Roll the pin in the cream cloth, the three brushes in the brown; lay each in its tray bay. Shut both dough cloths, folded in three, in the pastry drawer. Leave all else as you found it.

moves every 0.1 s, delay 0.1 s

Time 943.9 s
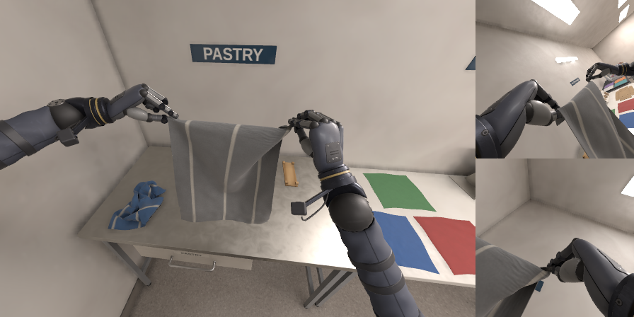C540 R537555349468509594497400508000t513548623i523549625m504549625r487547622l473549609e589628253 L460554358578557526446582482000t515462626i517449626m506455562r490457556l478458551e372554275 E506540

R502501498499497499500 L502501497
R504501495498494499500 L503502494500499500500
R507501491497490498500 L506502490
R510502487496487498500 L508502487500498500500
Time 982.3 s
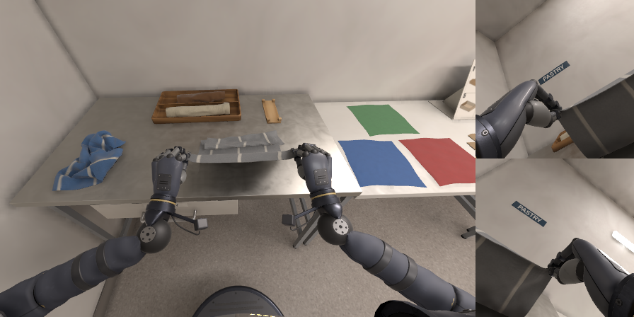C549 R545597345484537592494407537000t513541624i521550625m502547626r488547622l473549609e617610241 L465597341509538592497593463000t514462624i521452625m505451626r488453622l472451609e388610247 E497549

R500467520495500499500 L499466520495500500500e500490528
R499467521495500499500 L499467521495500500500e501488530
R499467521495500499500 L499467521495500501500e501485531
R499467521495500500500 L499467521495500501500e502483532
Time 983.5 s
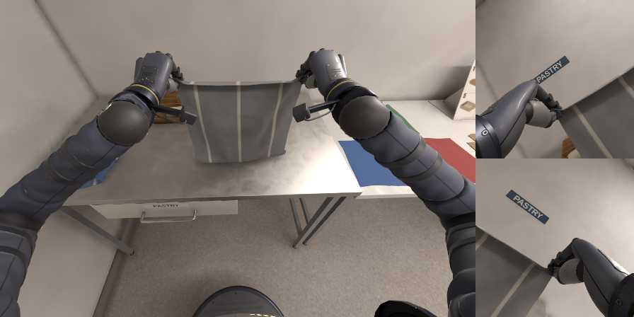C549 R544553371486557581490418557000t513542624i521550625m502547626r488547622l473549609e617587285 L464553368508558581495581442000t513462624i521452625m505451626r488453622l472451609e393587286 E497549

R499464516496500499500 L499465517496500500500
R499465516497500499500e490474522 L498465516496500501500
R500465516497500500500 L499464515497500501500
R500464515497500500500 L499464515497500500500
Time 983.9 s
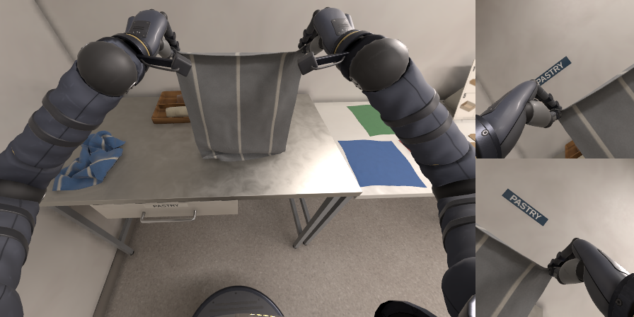C549 R543538378487562577489422561000t513542624i521550626m502547626r488547622l473549609e612576296 L463538375508563577494578437000t513461624i521451625m505451626r488453622l472451609e396575295 E497549

R500464515496500499500 L500464515497500500500
R500463515496500499500 L499463515497500500500
R500463514497500500500 L499463514496500500500
R499463513497500499500 L499463514496500500500
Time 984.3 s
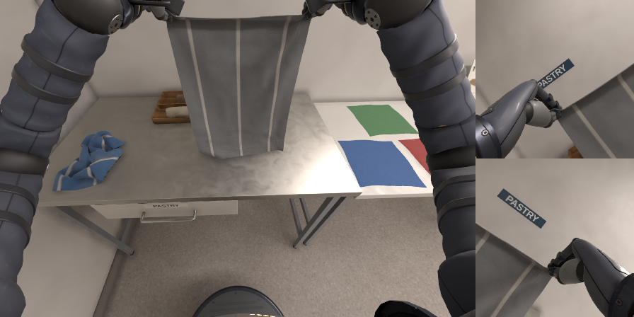C549 R543522385487567573488426566000t513542624i521550626m502547626r488547622l473549609e606565305 L463522382508567574494574433000t513461624i521451625m505451626r488453622l472451609e402563302 E497549

R500464513497500499500 L499464513497500501500
R500471510498500500500 L499471510498500501500
R500479507498500500500 L499479507498500500500e507479503
R500489504 L500489503
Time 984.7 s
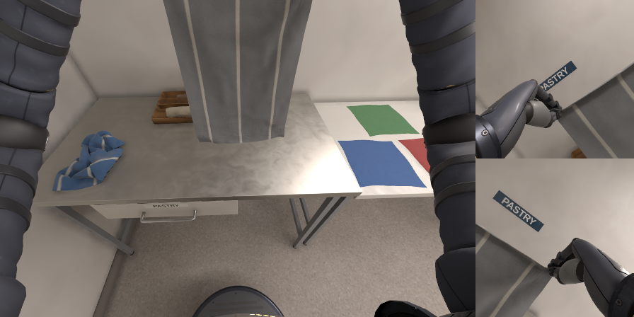C549 R543508390487570570487429569000t513542624i521550626m502547626r488547622l473549609e599553311 L463508387507571570493571430000t513461624i521451625m505451626r488453622l472451609e408550307 E497549

L500496500
hold
hold
hold
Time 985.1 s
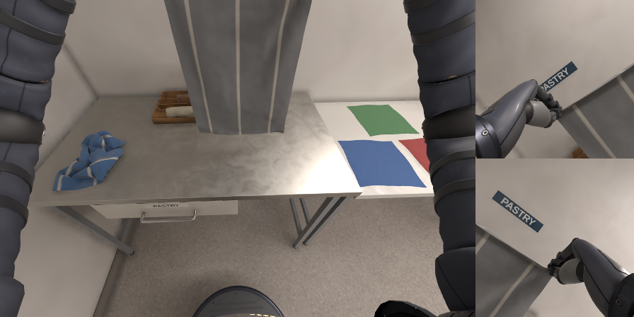C549 R543507391487571570487429570000t513542624i521550626m502547626r488547622l473549609e597550312 L463507388507571570493570429000t513461624i521451625m505451626r488453622l472451609e409547307 E497549

hold
R500499499
hold
hold
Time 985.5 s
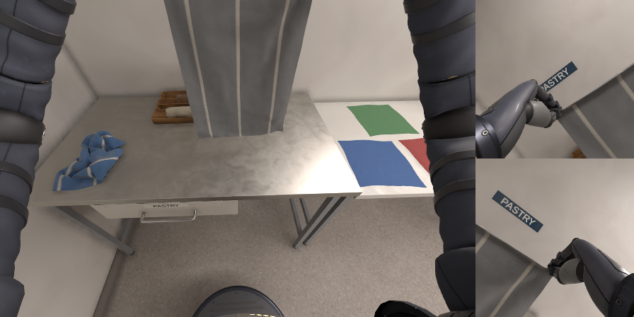C549 R543506391487571570487429569000t513542624i521550626m502547626r488547622l473549609e597550312 L463507388507571570493570429000t513461624i521451625m505451626r488453622l472451609e409547307 E497549

hold
hold
hold
hold
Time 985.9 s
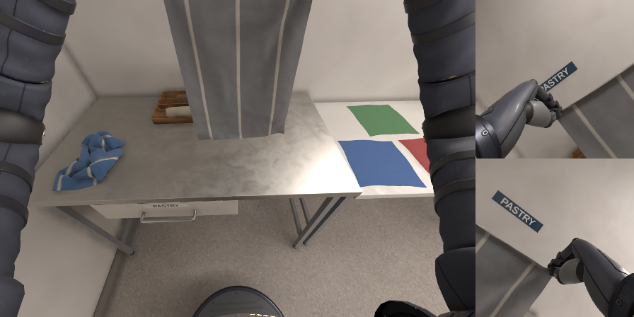C549 R543506391487571570487429569000t513542624i521550626m502547626r488547622l473549609e597550312 L463507388507571570493570429000t513461624i521451625m505451626r488453622l472451609e409547307 E497549

hold
hold
hold
hold
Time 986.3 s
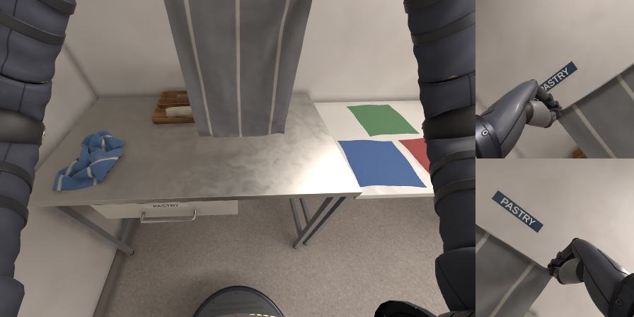C549 R543506391487571570487429569000t513542624i521550626m502547626r488547622l473549609e597550312 L463507388507571570493570429000t513461624i521451625m505451626r488453622l472451609e409547307 E497549

hold
hold
hold
hold
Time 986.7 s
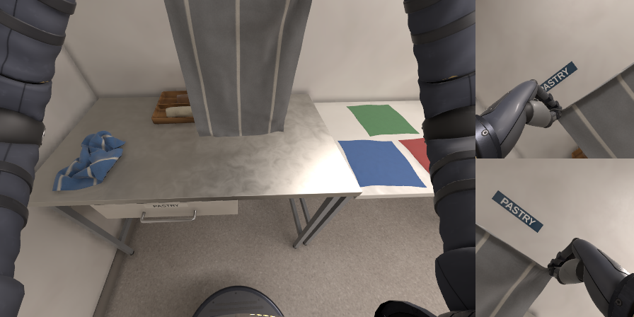C549 R543506391487571570487429569000t513542624i521550626m502547626r488547622l473549609e597550312 L463507388507571570493570429000t513461624i521451625m505451626r488453622l472451609e409547307 E497549

hold
hold
hold
hold
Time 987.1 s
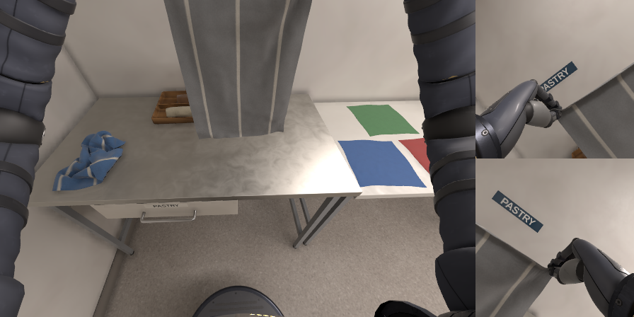C549 R543506391487571570487429569000t513542624i521550626m502547626r488547622l473549609e597550312 L463507388507571570493570429000t513461624i521451625m505451626r488453622l472451609e409547307 E497549

hold
hold
hold
hold
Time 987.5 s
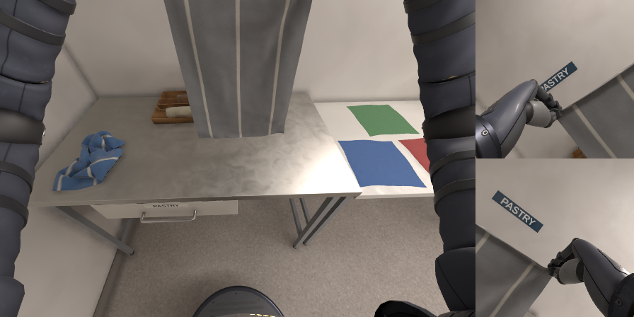C549 R543506391487571570487429569000t513542624i521550626m502547626r488547622l473549609e597550312 L463507388507571570493570429000t513461624i521451625m505451626r488453622l472451609e409547307 E497549

hold
hold
hold
hold
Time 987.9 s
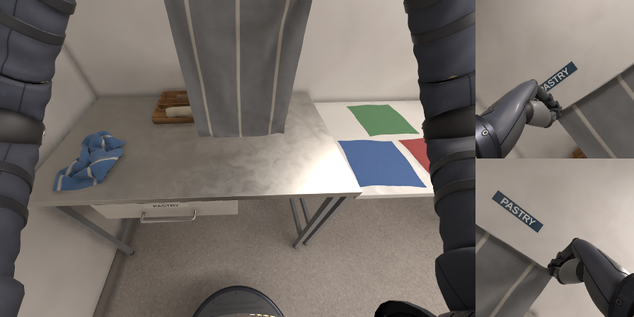C549 R543506391487571570487429569000t513542624i521550626m502547626r488547622l473549609e597550312 L463507388507571570493570429000t513461624i521451625m505451626r488453622l472451609e409547307 E497549

hold
hold
hold
hold
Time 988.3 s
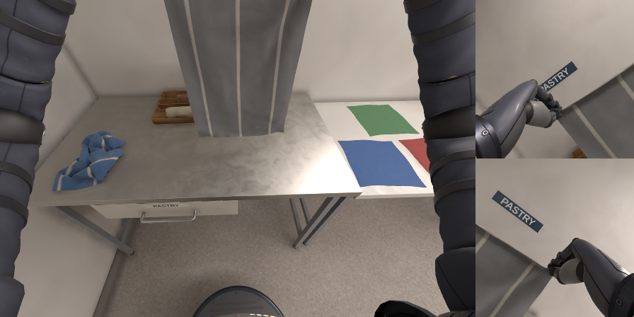C549 R543506391487571570487429569000t513542624i521550626m502547626r488547622l473549609e597550312 L463507388507571570493570429000t513461624i521451625m505451626r488453622l472451609e409547307 E497549

hold
hold
hold
R500506502 L499505502
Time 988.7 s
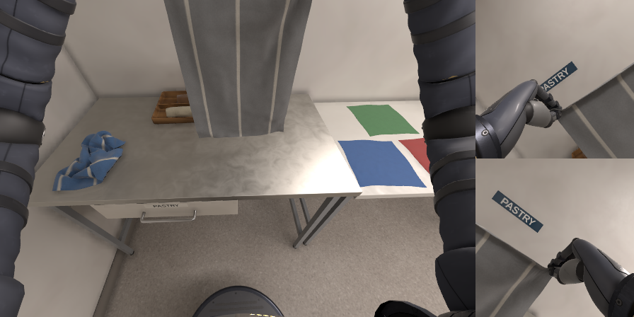C549 R543506391487571570487429569000t513542624i521550626m502547626r488547622l473549609e597550312 L463507388507571570493570429000t513461624i521451625m505451626r488453622l472451609e409547307 E497549

R500512504499501500500 L499511504499500500500
R501518505498500499500 L499518506
R500521505498500499500e507508496 L499522506498499501500
R500523504497500500500e505509497 L499523503497499501500
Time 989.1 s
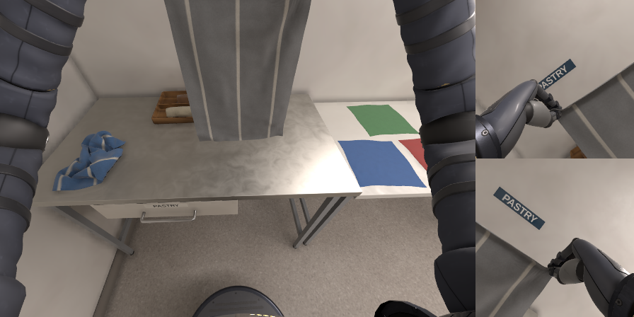C549 R543513392488572568487431571000t513542624i521550626m502547626r488547622l473549609e598553312 L463513389507572569493569428000t513461624i521451625m505451626r488453622l472451609e409550307 E497549

R501521501497500500500e503510498 L500521500
R501520496498500499500e506510496 L500519496498500500500
R500518492498500499500 L500518492498500500500
R500518486498500500500 L500517486498500500500
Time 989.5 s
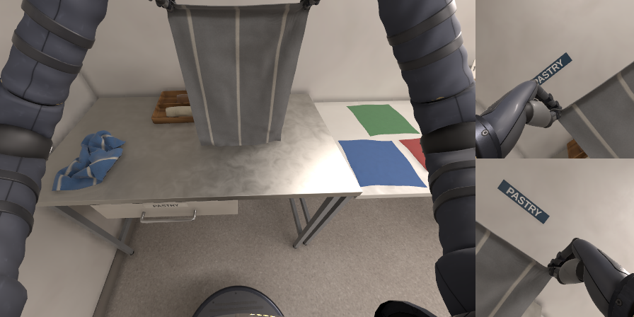C549 R543522392489574566487433573000t513542624i521550626m502547626r488547622l473549609e600557310 L463522389506575566493567426000t513461624i521451625m505450626r488453622l472451609e407555306 E497549

R501516481498500500500 L500517482497500500500
R502516480497499499500 L500516481497501501500
R501515482 L500515481498502501500
R501515483498499499500 L500515482498502500500
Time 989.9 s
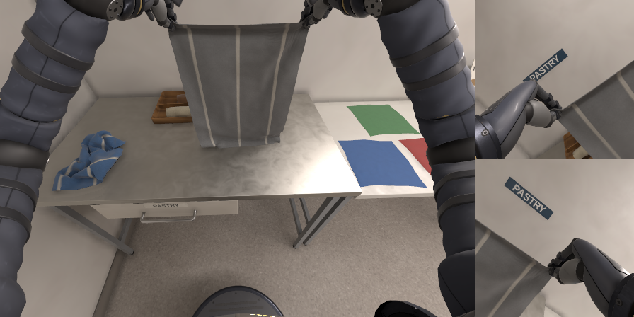C549 R543529384489577563486436575000t513542624i521550626m502547626r488547622l473549609e604562307 L463529381506577564492564424000t513461624i521451625m505450626r488453622l472451609e403560304 E497549

R501515482497498499500 L500515482497501500500
R501515482497498500500 L500515482497501500500
R502515481498499500500 L501514481498502500500
R501514481498498499500 L501514481498502501500
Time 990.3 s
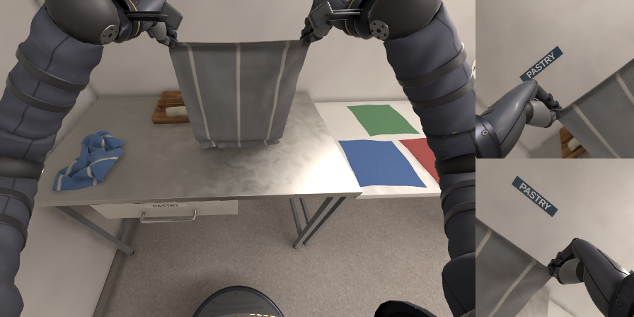C549 R543536376487579561484438577000t513542624i521550626m502547626r488547622l473549609e609565303 L463536373508579561490562422000t513461624i521451625m505450626r488453622l472451609e400564300 E497549

R501513481497498499500 L500514481498502501500e489504491
R501514481 L500514481497502500500
R501514481498498499500 L500514481497502500500
R501514482497498499500 L500514482
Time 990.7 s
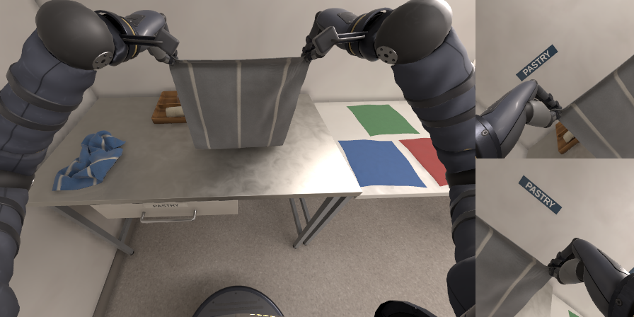C549 R544543368487580558482440578000t513542624i521550626m502547626r488547622l473549609e614568298 L464542365509581559488559420000t513461624i521451625m505450626r488453622l472451609e395567297 E497549

R501514482497498500500 L501514482498502501500
R501514481497498500500 L501514481497502501500
R501514481498499499500 L500514481497501500500
R501514482498499499500 L500514481497501500500
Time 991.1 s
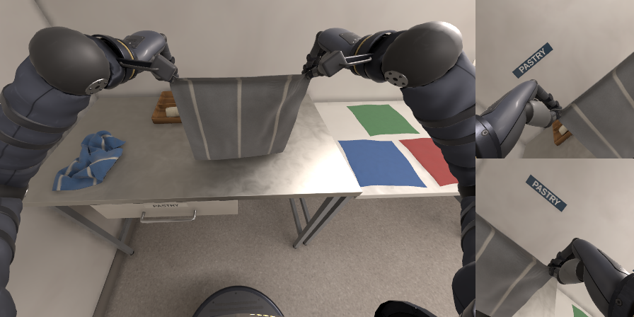C549 R544549359486583555479444580000t513542624i521550626m502547626r488547622l473549609e618570293 L464549356510582556486557419000t513461624i521451625m505450626r488453622l472451609e392570293 E497549

R501514482497498499500e511500487 L500514482497502501500
R501514482497498499500e510499487 L501514482497502501500
R501515481498499499500e510500486 L501514481
R501514481498499499500e510501486 L500514481498501501500
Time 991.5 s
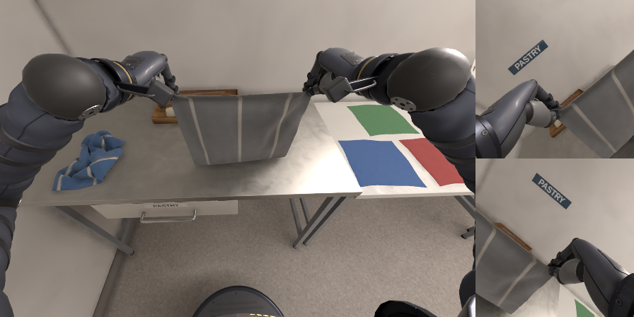C549 R544556351486585551477447581000t513542624i521550626m502547626r488547622l473549609e622571288 L465556348510585552483553417000t513461624i521451625m505450626r488453622l472451609e389573290 E497549

R501513482497498499500 L500514482497502501500
R501511486 L500511485
R501508490498499500500 L500508490498501500500
R501504495 L500504495
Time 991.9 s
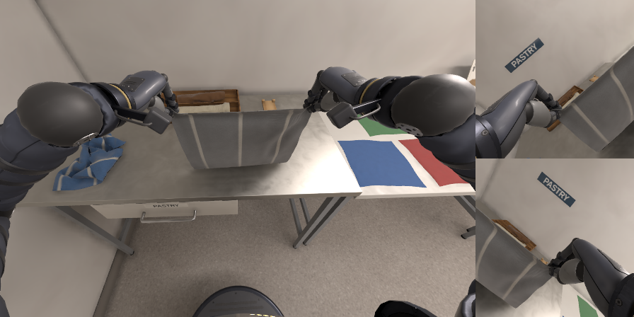C549 R545561344485586549475449582000t513542624i521550626m502547626r488547622l473549609e626572282 L465561341510586550481551416000t513461624i521451625m505450626r488453622l472451609e387575286 E497549

R501501499
hold
hold
hold
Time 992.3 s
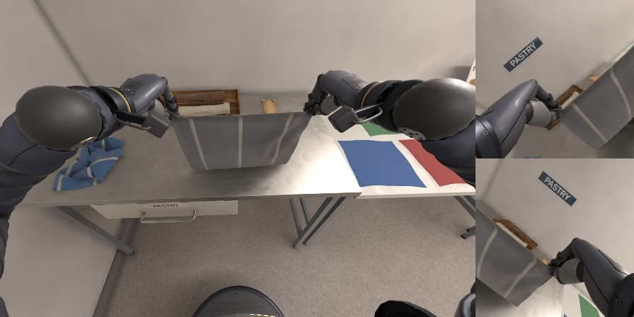C549 R545562343485587548475450583000t513542624i521550626m502547626r488547622l473549609e627572280 L465562340511586549481550416000t513461624i521451625m505450626r488453622l472451609e386575286 E497549

R500501505 L499502505
R500504511500500499500 L499504510
R500508517 L499508516
R499510520t506530486 L499511520
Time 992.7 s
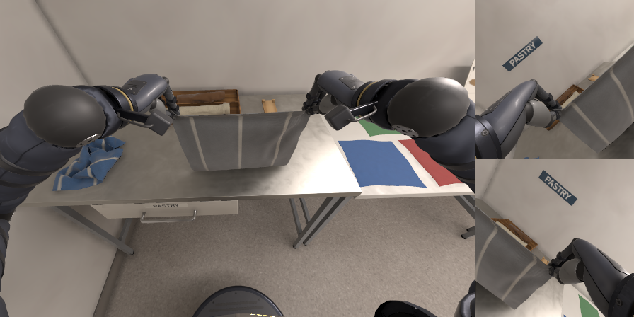C549 R545563346486587548474450583000t513542624i521550626m502547626r488547622l473549609e626573281 L465563343511587549481550416000t513461624i521451625m505450626r488453622l472451609e387576286 E497549

R499512520500501500500 L499512520
R499514519 L499514519500499500500
R500515518500501500500m503491495 L499515518
R500516518500502500500 L499516517500499500500
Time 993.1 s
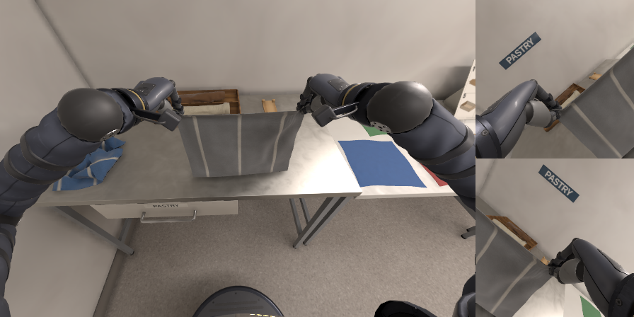C549 R544569354486587548475450583000t513542624i521550626m502547626r488547622l473549609e624576283 L464569351510587549482550415000t513461624i521451625m505450626r488453622l472451609e388579285 E497549

R500517518 L499517517500498500500
R499517517501501500500 L499518517
R500518516 L500518517501499500500
R500518516500502499500 L500517516501499500500e502506499
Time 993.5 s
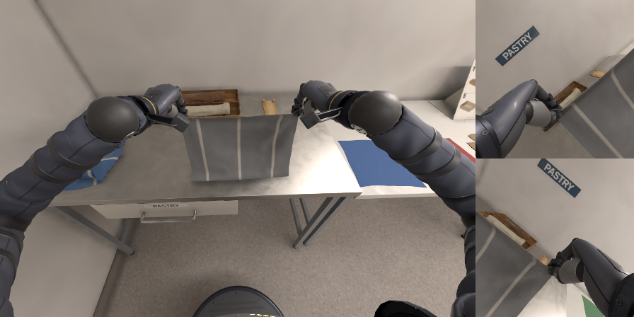C549 R544577362487587548477450583000t514542624i522550626m505549627r488547622l473549609e621581284 L464577359509587549484550415000t513461624i521451625m505450626r488453622l472451609e389584284 E497549

R499518516 L499518516500499500500
R499517516500501500500 L498517517500498500500
R500517516500502500500 L499517517500498500500
R500517516500502500500 L500517516500498500500
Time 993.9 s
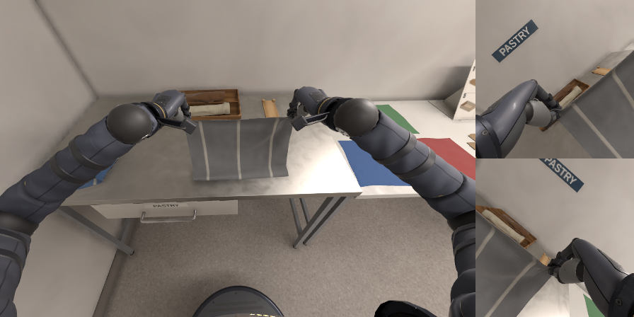C549 R544584369488587548478450584000t514542624i522550626m505549627r488547622l473549609e619585285 L464584366508587549486550414000t513461624i521451625m505450626r488453622l472451609e391586284 E497549

R499516517501502500500 L500517516500498500500
R499516517501502500500 L499516517501498500500
R499517516500502500500e493505504 L499516517501498500500
R500517516500502500500 L499517516500498500500
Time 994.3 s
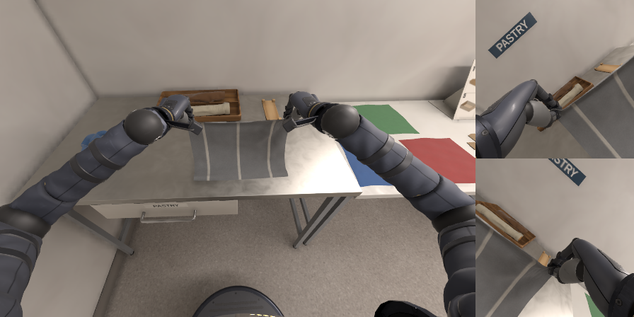C549 R543592377490587549481450585000t514542624i522550626m505549627r488547622l473549609e615589286 L463592373507587550488550414000t513461624i521451625m505450626r488453622l472451609e394590285 E497549

R500516516500502500500 L499516516500498500500
R499516515500502500500 L500515515
R500512513 L499513513500499500500
R500509509500501500500 L499509509500499500500
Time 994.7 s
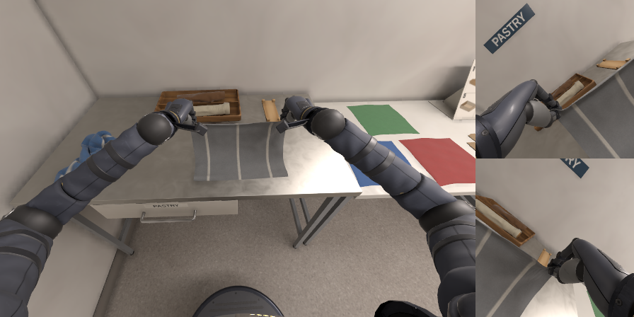C549 R543599384491587549484450585000t515542624i522550626m505549627r488547622l473549609e611592288 L463599380506587549490550414000t513461624i521451625m505450626r488453622l472451609e397593286 E497549

R500504504 L500504504
hold
L500500499
R500500500
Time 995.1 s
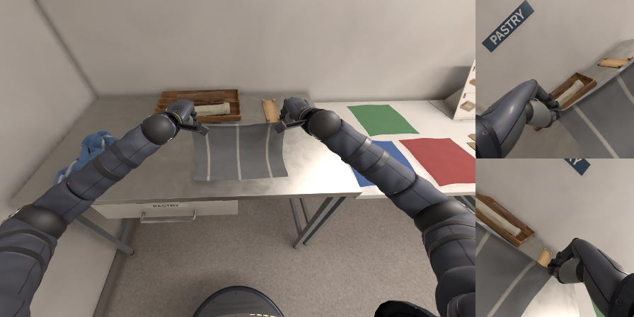C549 R543601385491587549484450585000t515542624i522550626m506549627r488547622l473549609e610593289 L463601382505587550491550414000t513461624i521451625m505450626r488453622l472451609e399594287 E497549

hold
R500500500
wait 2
R500499501 L499500502
R500500504 L499500504
R500500508 L500499508
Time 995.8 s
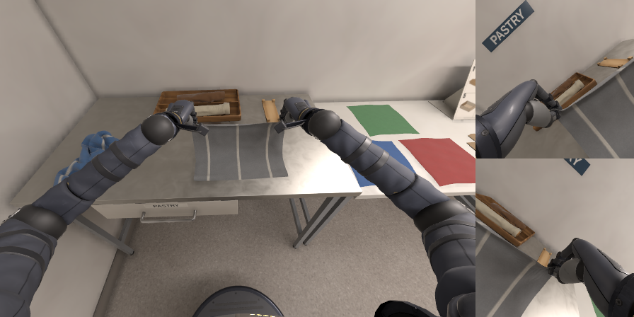C549 R543601386491587549484450585000t515542624i522550626m506549627r488547622l473549609e609593289 L463601383505587550491550414000t513461624i521451625m505450626r488453622l472451609e399594287 E497549

R500500511 L500499511500499500500
R500500512 L499500512
R500500511501500500500 L499500511
R500499509 L499499509
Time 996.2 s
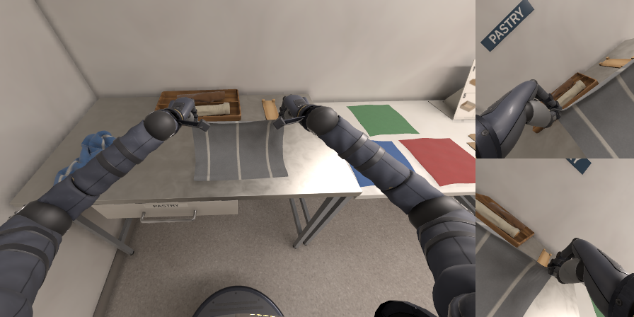C549 R543601390491587549484450585000t515542624i522550626m506549627r488547622l473549609e607593291 L463601387505587549492550414000t513461624i521451625m505450626r488453622l472451609e401593289 E497549

R500499507 L500499507e501496504
R500500504 L500500504
hold
hold
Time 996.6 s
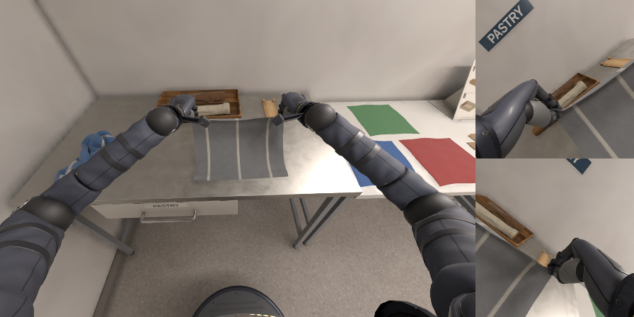C549 R543601393491586550484450585000t515542624i522550626m506549627r488547622l473549609e606593293 L463601390505587550492550414000t513461624i521451625m505450626r488453622l472451609e402592290 E497549

L500499500
hold
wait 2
R500502496 L500502496501500500500
R501504492501500500500 L500504491502500500500
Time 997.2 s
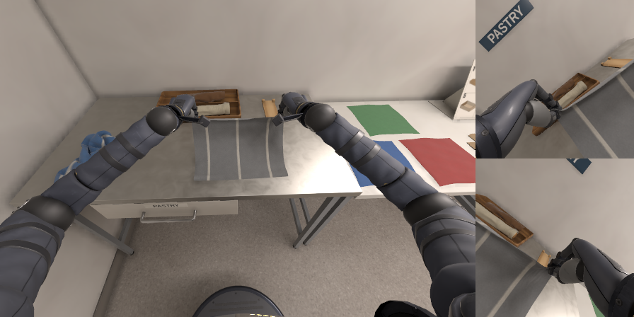C549 R543601393491586550484450585000t515542624i522550626m506549627r488547622l473549609e606593293 L463601390505587550492550414000t513461624i521451625m505450626r488453622l472451609e402592290 E497549

R501507487503500501500 L500507487503500500500
R501510484504500501500 L500510484504501500500
R501512484504500501500 L500512483504501499500
R500512485504500500500 L500513484504500499500
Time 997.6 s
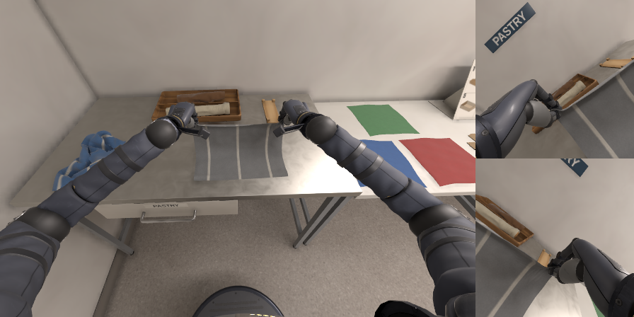C549 R543605387490584553485446583000t515542624i522550626m506549627r488547622l473549609e608596288 L463604384505584554491554417000t513461624i521451625m505450626r488453622l472451609e400596286 E497549

R501513485504500500500e506508484 L500514485504500500500
R501514485504500501500e506508484 L501514485504500500500
R501515485504500501500 L501514485504500500500
R501515486504500501500 L500515486504500500500
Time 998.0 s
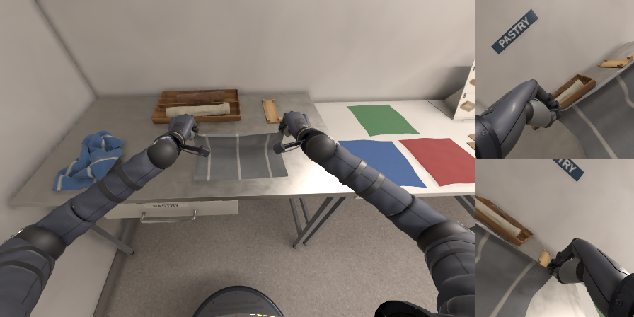C549 R543610381489581558486441579000t515542624i522550626m506549627r488547622l473549609e611600281 L463610378506580559492560420000t513461624i521451625m505450626r488453622l472451609e398602279 E497549

R500515486504500500500 L500515486504500499500
R500515486504500500500 L500515486504500499500e498510483
R501514486504500501500 L500514486504500500500e498509484
R501515486504500501500 L500515486504500500500e499510483
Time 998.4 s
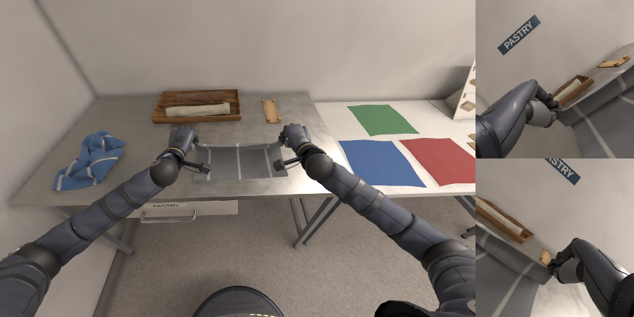C549 R543617375489577563486436575000t515542624i522550626m506549627r488547622l473549609e611606273 L464617372507576564492565424000t513461624i521451625m505450626r488453622l472451609e397607271 E497549

R501515485504500501500 L501515486504500499500
R500514485504500500500 L501514485504500499500
R500513485504500500500 L501514485504500500500
R501514485504500501500 L500514485504500500500
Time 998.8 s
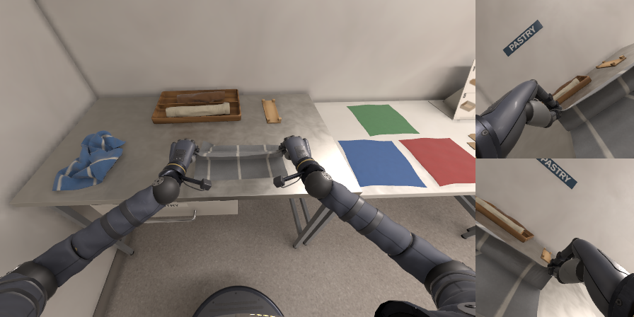C549 R544623369488573568487431571000t515542624i522550626m506549627r488547622l473549609e611611263 L464623366507572569493569428000t513461624i521451625m505450626r488453622l472451609e397612263 E497549

R501514485504500501500 L500514485504500500500
R501514485504500501500t504530485 L500513485504500500500
R501514485504500501500 L501513485504500499500
R501514486504500500500e492510477 L501513485504500499500e502507482
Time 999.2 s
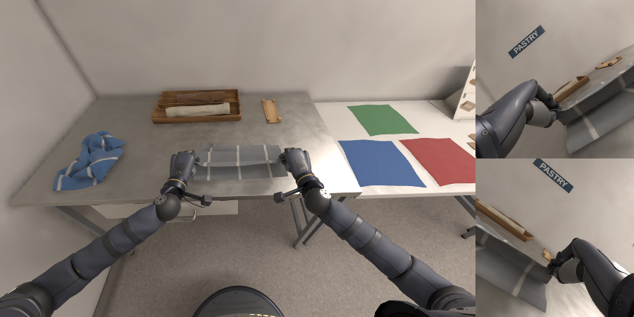C549 R544629362487568572488427567000t514542624i521550626m506549627r488547622l473549609e608616253 L464629359507568573493574433000t513461624i521451625m505450626r488453622l472451609e398616254 E497549

R500511489504500500500e493508481 L500511488504500500500e501504486
R500507492 L500508492
R500504496 L500505496501500500500
R500501499501500500500
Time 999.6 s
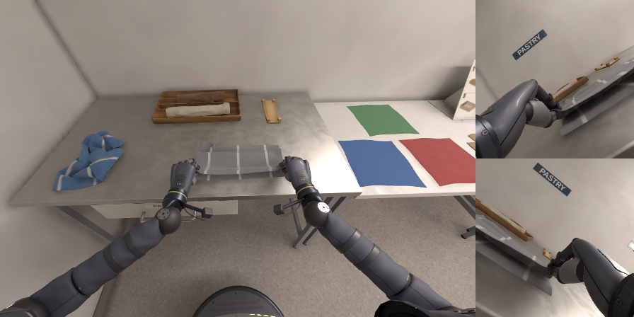C549 R544633358486565575488424564000t514542624i521550626m506549627r488547622l473549609e606620245 L464633355508564576493577436000t513461624i521451625m505451626r488453622l472451609e399618248 E497549

hold
hold
R500491504499500500500 L500491504499500500500
R500481508498500500500 L500481508498500500500
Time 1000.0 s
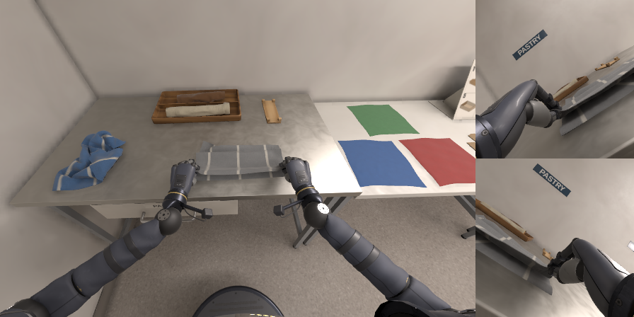C549 R544633358486565575488424564000t514542624i521550626m506549627r488547622l473549609e605620244 L464633355508564576493577436000t513461624i521451625m505451626r488453622l472451609e399619247 E497549

R500471513497500499500 L499471513497500500500
R500464517496500499500 L499464517496500500500
R499460518496500500500 L499460518496500500500e492482532
R499460517496500500500 L499460517496500501500e493480532
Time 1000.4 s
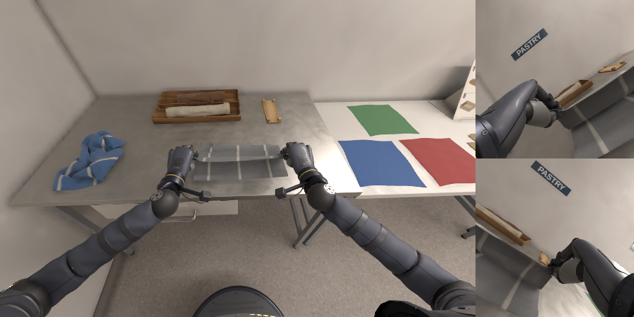C549 R544619364487568572488427567000t514542624i521550626m506549627r488547622l473549609e611614255 L464619361508568573493573432000t513461624i521451625m505451626r488453622l472451609e397615256 E497549

R499459516 L499460516497500501500e496481530
R500459515499500499500 L499459515e498482527
R500460514 L499459515e500483525
R500459515500500500500 L499459515e501482525
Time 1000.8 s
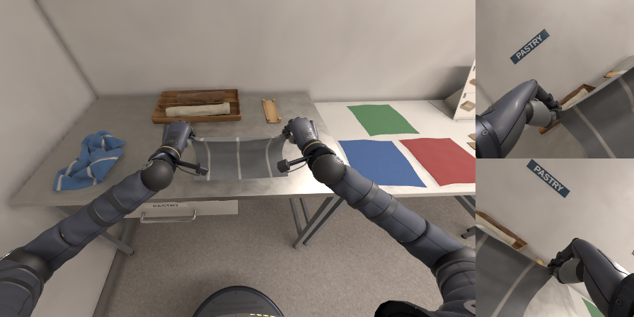C549 R544601371488571570487429570000t514542624i521550626m506549627r488547622l473549609e614605269 L464601368507570571493571430000t513461624i521451625m505450626r488453622l472451609e395606269 E497549

R499459515 L499460515e502481525
R499459515 L499459515e503481524
R500459514 L499459514e504480523
R500459514 L499459513e504479522
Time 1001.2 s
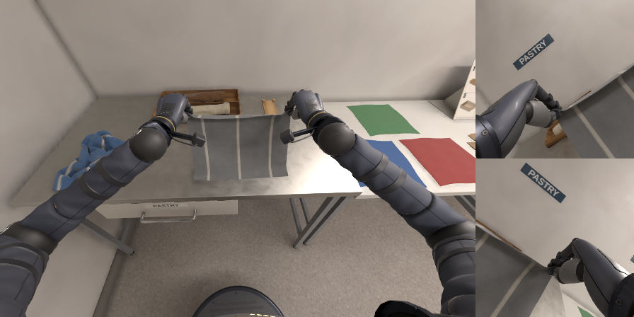C549 R543583378488571569488429570000t514542624i521550626m506549627r488547622l473549609e614597281 L463583375507570571493571430000t513461624i521451625m505450626r488453622l472451609e396598280 E497549

R500459513 L499459513e505478522
R499459513 L499459513e506477521
R499459513 L499459513e507477520
R500459512 L499459513e508476520
